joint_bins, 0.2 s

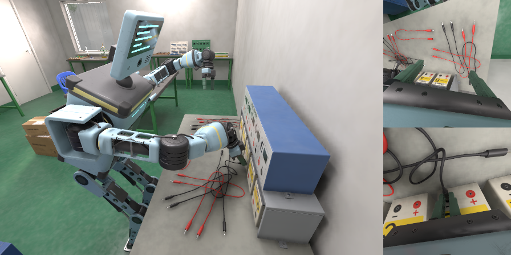R joints 115 10 -100 70 61 -66 70, 677 -29 843, 51 1 -86, -1 100 0, 11. L joints 153 73 -105 91 118 -97 1, 472 423 1071, 5 -34 -94, 38 88 -30, 110. Torso joints 378. Base. Camera 530 -728 1444, -13 85 -51, 99 14 -3

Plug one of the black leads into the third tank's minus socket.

130 128 125 128 130 130 129 0 128 128 128 128 128 128 128 255 128 128 128 128
